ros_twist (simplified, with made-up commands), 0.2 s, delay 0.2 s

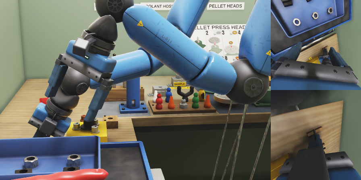R 660 -32 22, 53 -8 -84, 84 -11 54, 5. L 558 157 206, 42 -6 -91, 73 -57 37, 94. Base. Camera 576 906 438, -19 -94 -27, -98 20 0

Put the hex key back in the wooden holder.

right_twist: {linear: {x: 0.000, y: 0.000, z: 0.000}, angular: {x: 0.00, y: 0.00, z: 0.00}}
right_gripper: {position: 0.020}
left_twist: {linear: {x: 0.000, y: 0.000, z: 0.000}, angular: {x: 0.00, y: 0.00, z: 0.00}}
left_gripper: {position: 0.094}
cmd_vel: {linear: {x: 0.000, y: 0.000}, angular: {z: 0.00}}
